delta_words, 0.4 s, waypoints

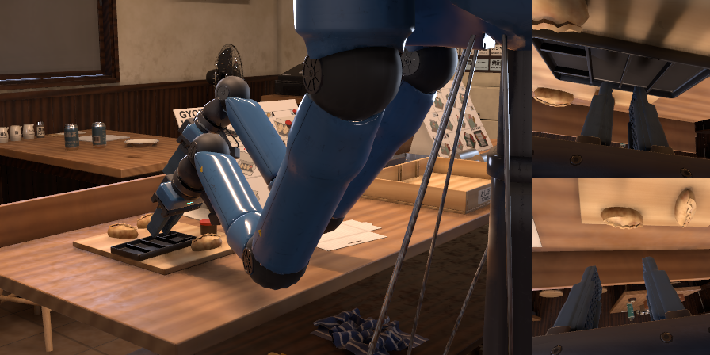R -204 290 1626, -59 77 25, -39 0 -92, 44. L -219 378 1448, -50 75 44, -66 0 -76, 20. Base. Camera 1241, 0 19 98, 100 1 0

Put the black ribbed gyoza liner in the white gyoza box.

R right 1 L left 11 down 26 away 11 tipaway 0 B500500500
